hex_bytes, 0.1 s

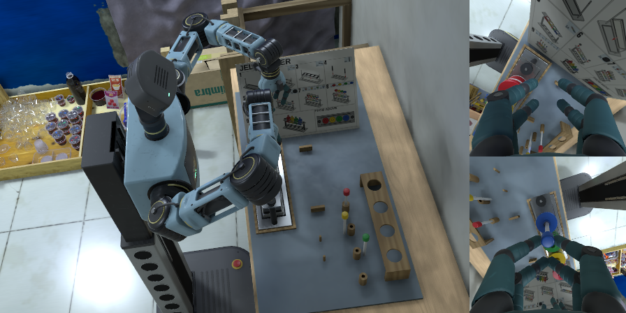R -88 1307 1020, -2 100 0, -98 -2 18, 13, tips 18 -15 130, 19 15 131, -19 5 127, -19 -6 127. L -57 1361 1270, 0 100 0, 78 0 63, 29, tips 19 23 131, 19 -22 131, -19 -22 131, -19 23 131. Base. Camera 1601, -11 79 61, 99 14 0

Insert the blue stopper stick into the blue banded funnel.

8048078B4800800800FFE800800800800800800800800800800800800800800800800800800BD9800800800800800800800800800800800800800800800
